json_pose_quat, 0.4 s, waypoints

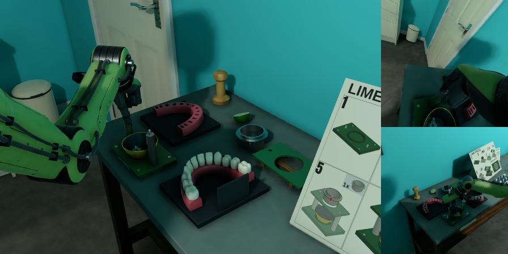R 690 -88 88, 1 1 -100, 99 15 1, 4, tips 8 33 125, 21 59 126, 6 44 69, -10 41 62. Base. Camera -161 -483 589, 83 22 -51, 22 -97 -7
{"arm": {"position": [0.690, -0.088, 0.088], "rotation": [0.001, -0.652, -0.758, -0.008], "gripper": 0.004, "thumb": [0.008, 0.033, 0.125], "index": [0.021, 0.059, 0.126], "middle": [0.006, 0.044, 0.069], "ring": [-0.010, 0.041, 0.062]}, "base": [0.000, 0.000, 0.000]}

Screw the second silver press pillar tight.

{"arm": {"gripper": 0.000, "thumb": [0.018, 0.040, 0.122], "index": [0.017, 0.053, 0.124], "middle": [0.006, 0.044, 0.068]}}
